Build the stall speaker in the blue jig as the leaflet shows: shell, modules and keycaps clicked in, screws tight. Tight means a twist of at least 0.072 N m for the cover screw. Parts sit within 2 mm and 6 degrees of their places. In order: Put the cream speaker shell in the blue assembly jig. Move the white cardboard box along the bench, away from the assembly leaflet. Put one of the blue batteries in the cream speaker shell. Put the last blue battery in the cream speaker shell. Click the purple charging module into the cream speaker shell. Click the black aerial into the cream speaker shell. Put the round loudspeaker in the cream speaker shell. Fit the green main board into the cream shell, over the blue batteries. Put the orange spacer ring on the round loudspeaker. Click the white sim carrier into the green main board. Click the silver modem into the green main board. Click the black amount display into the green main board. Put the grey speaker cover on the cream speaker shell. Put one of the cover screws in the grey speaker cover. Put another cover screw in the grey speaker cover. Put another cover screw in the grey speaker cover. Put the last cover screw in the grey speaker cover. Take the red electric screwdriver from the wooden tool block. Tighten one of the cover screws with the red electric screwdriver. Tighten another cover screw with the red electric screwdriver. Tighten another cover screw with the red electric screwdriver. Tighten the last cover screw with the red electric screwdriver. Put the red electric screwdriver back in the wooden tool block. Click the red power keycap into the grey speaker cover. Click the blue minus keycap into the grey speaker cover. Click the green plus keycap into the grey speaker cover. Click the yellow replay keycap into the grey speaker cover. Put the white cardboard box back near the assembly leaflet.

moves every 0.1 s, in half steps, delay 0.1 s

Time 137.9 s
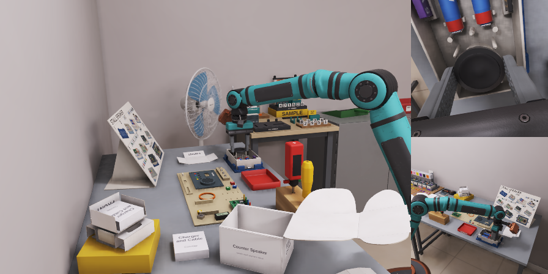C515 R537619627500600500402500480056

hold
hold
hold
R502500500500500500510
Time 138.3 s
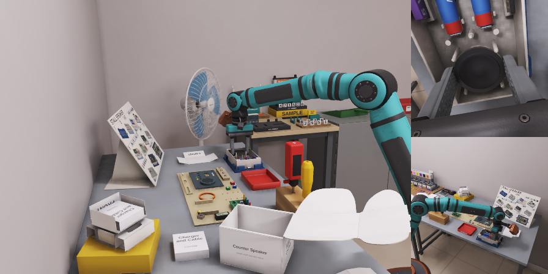C515 R537620626500600500402500480056

R502500500500500500509
hold
R502496498
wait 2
R502472498
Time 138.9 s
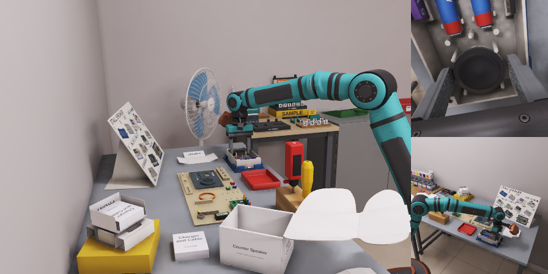C515 R537621626500600500402500480065

R502444498
R502402492
R501380476
R497394434
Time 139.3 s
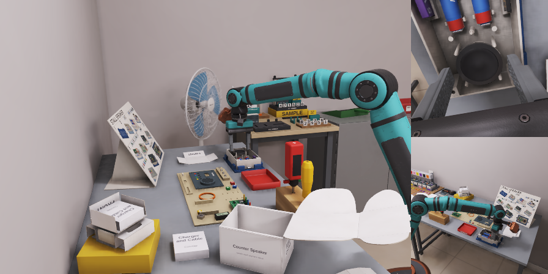C515 R537614626500600500402500480065

R492428390
R487468354
R486496336
R484512330
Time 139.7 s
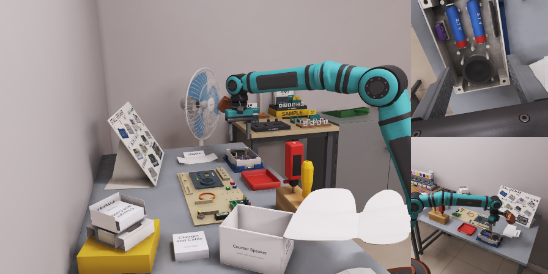C515 R536601613500600500402500480065

R484520328
R484522326
R486522326500500502503
R486520326
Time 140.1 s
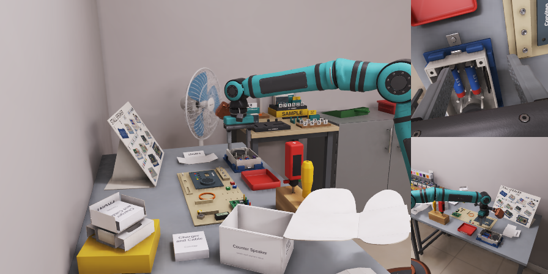C515 R533605583500600501402500480065

R486520326
R484520326498500500500
R484522326
R484522326
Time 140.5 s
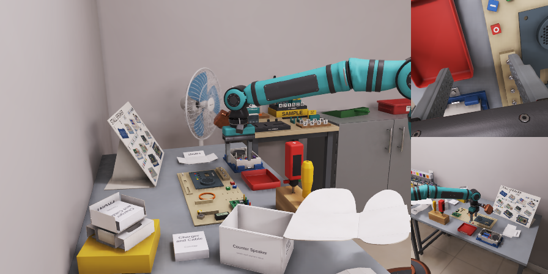C515 R531608559500600501402500480068

R484522328498500500503
R486520334
R485520344498500500503
R489516370
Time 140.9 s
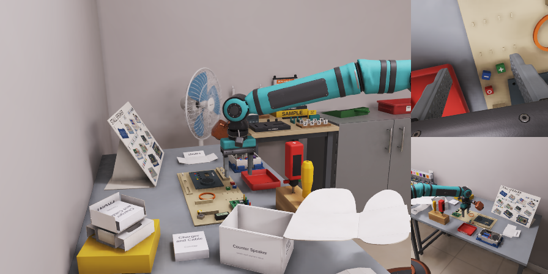C515 R528612529500600501402500480072

R492510400
R495504440
R499502470
hold
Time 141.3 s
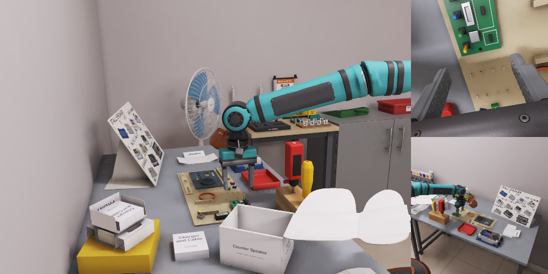C515 R526614514500600500402500480072

hold
hold
R502518498
R502540496
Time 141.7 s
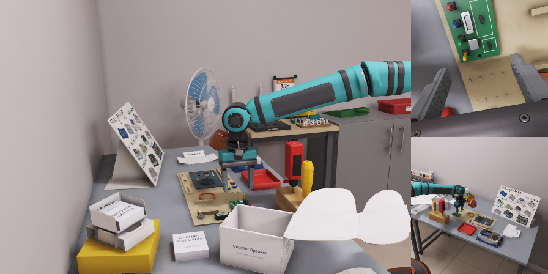C515 R526615513500600500402500480072

R502556496
R500556496
R502540498
R502522498
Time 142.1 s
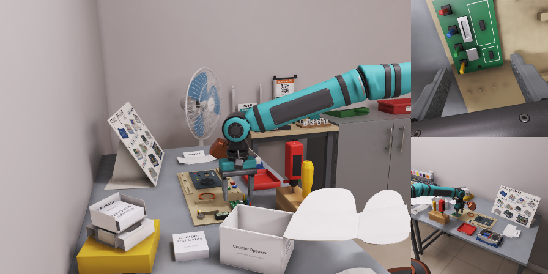C515 R526623512500600500402500480072

hold
R502500498502500502460
R502498500502500502460
R502498500500500502460
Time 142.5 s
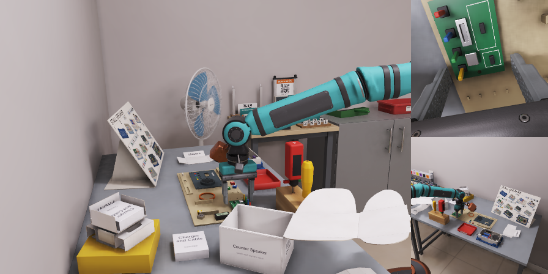C515 R526625512500600500402500480057

R502498500500500500490
R502498498500500500490
R502498498500500500490
hold
hold
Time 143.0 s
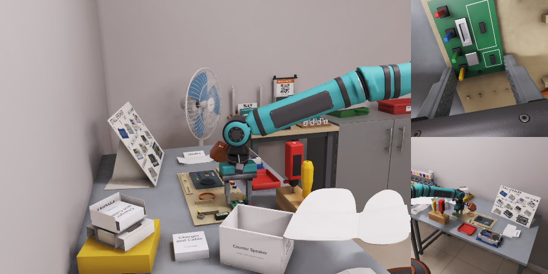C515 R526625512500600500402500480057

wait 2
R504476504
R504458516
R509448550
R514454588
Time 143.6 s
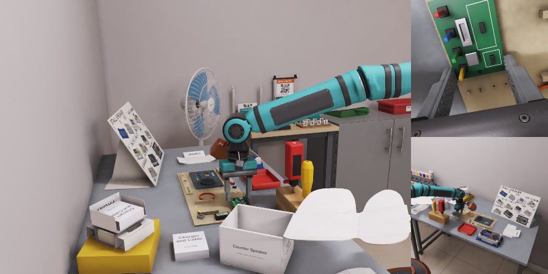C515 R526621515500600500402500480057

R519468622
R523480645
R523488655
R525490659
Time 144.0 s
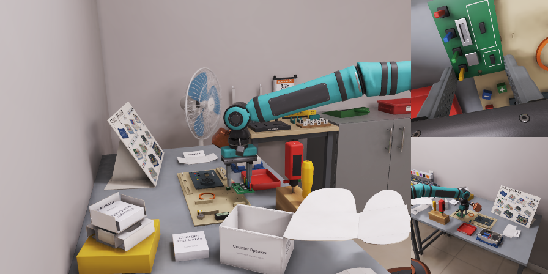C515 R529617533499600499402499480057

R525494661
R525494663
R525492663
R525492663
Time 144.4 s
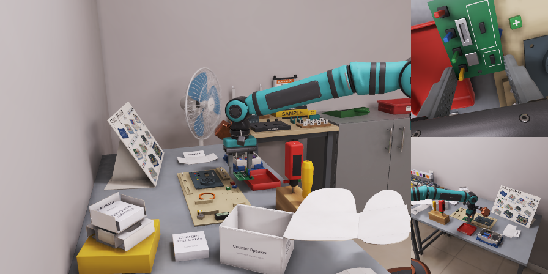C515 R532616558499600499402499480057

R525492663
R525494663
R525494663
R525494661
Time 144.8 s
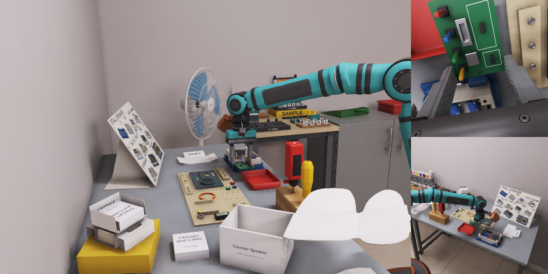C515 R535615583499600499402499480057

R523494653
R521494640
R518494614
R514494586
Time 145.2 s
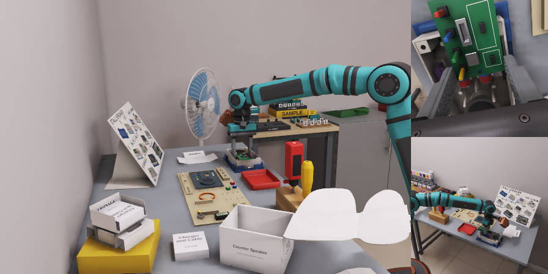C515 R538615607500600499402499480057

R511494552
hold
hold
hold
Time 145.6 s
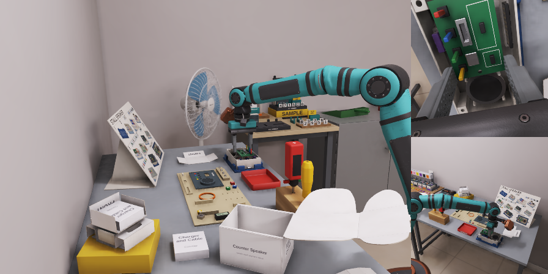C515 R539615616500600500402500480057

hold
R502514500
R502530500500502500500
R502538500
R502532498
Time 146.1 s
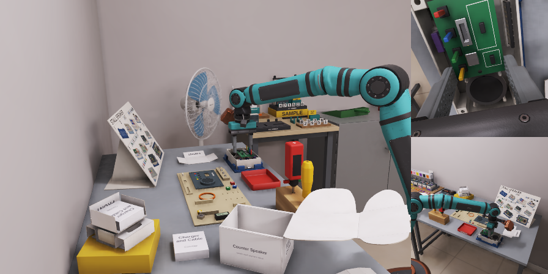C515 R539617616500600500402500480057

R502520498
hold
hold
hold
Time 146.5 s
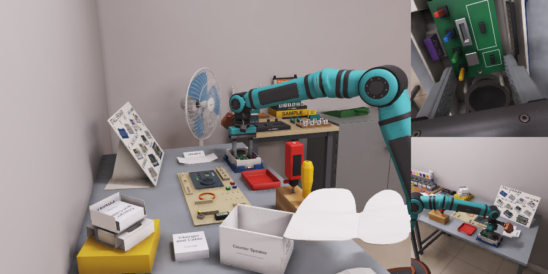C515 R539621616500600500402500481057

hold
R502498500500500500510
R502498500500500500504
hold
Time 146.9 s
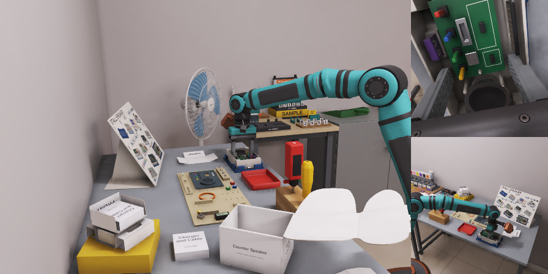C515 R539621616500600500402500481067

R502496498
hold
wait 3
R502474498
R502450496
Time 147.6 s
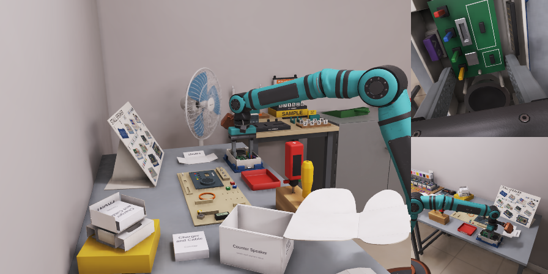C515 R539621616500600500402500481061

R498416486
R489398470
R471416431500496500500
R454450397500494500500
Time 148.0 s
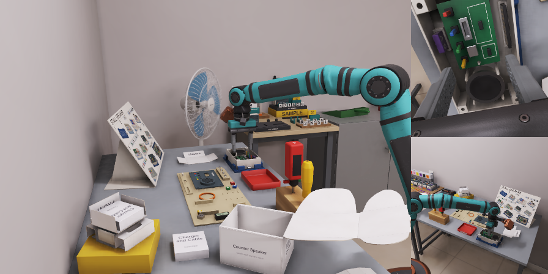C515 R539611615500600500402500481061

R443488369500492500500
R439510357500492500500
R437520353500490500500
R437524353500490502503
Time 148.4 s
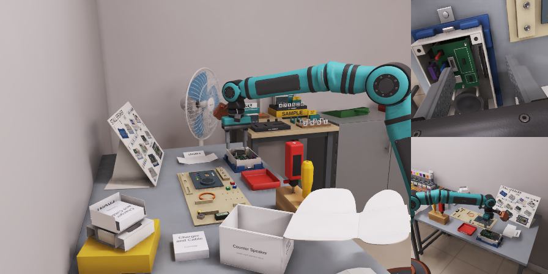C515 R531607597500600500403500477061

R435526353500490502500
R437524351498490502500
R435524351498492500500
R437524351498492500500
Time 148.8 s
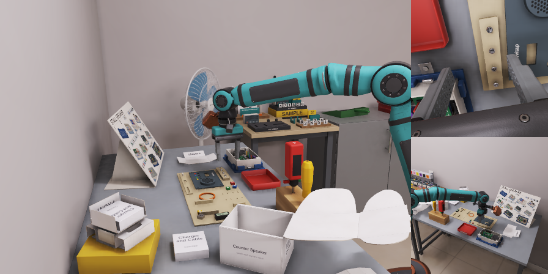C515 R520611574500600501404500472064

R435526351500492500500
R437526353500490502503
R439524359500492502500
R445522371498492502500
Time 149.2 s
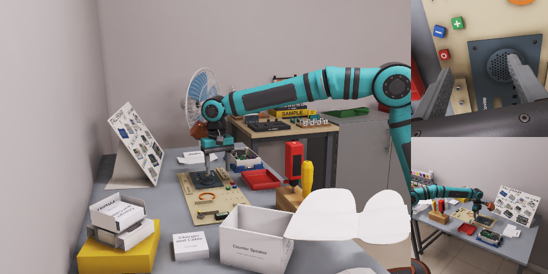C515 R509616548500600501406500467067

R454518393498494500500
R466514419
R479508450
hold
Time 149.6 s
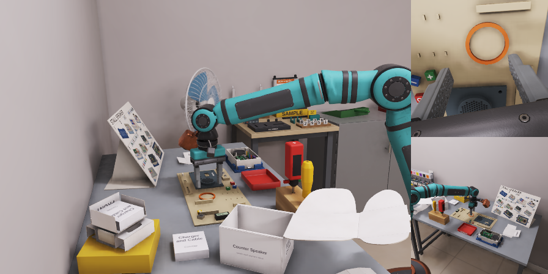C515 R502619533500600501407500464067

hold
hold
R502496498
hold
R502498498
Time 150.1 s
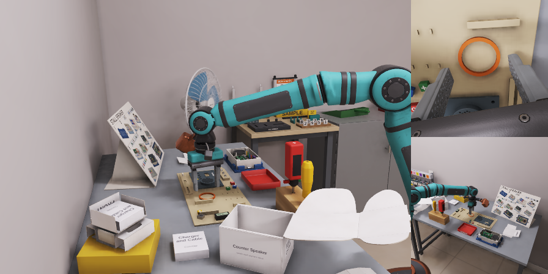C515 R501620529500600500407500464067

R502512498500498500500
R502530500
R502542500
R504542500
R504530498
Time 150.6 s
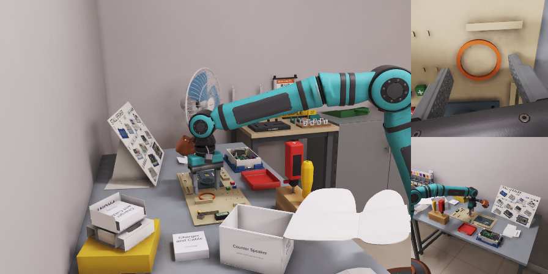C515 R500623529500600500407500463067

hold
hold
R502498498500500502460
R502498498500500502460
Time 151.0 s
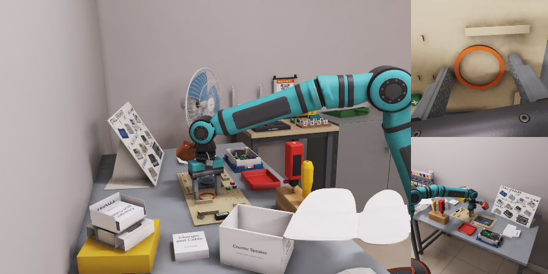C515 R501627529500600500407500463067

R502496500500500500460
R502496500500500500490
R502496500500500500490
R502498498500500500490
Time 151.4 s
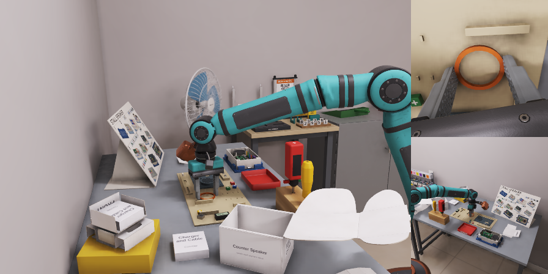C515 R501627529500600500407500463055

hold
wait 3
R504476504
R508456514
R521444546
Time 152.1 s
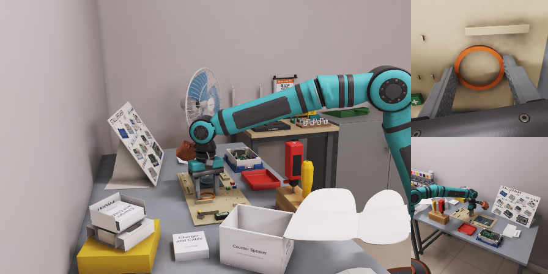C515 R501625530500600500407500463055

R534448583
R547460617
R555472639
R559480647
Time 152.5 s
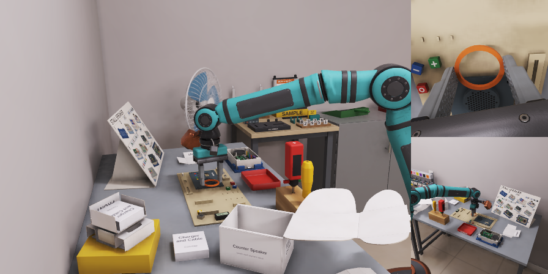C515 R506619543500600499407500463055

R561482651502500500500
R561484651
R561482653
R561484653
